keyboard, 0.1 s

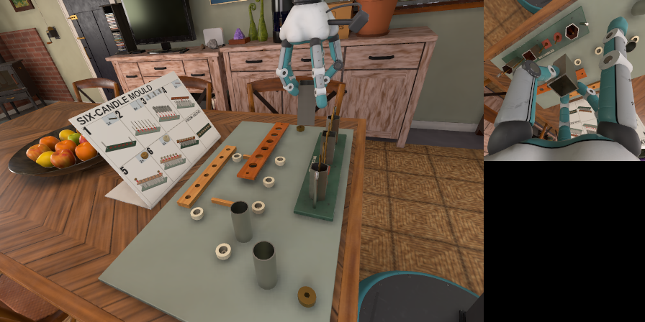R 117 169 508, 0 100 0, -97 0 26, 37, tips 0 -27 147, 95 -31 143, 16 22 146, -15 22 146, -94 -30 144. Base. Camera 455, -7 56 83, 99 12 0

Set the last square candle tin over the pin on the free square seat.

> d18 f5 w10 e3 x14
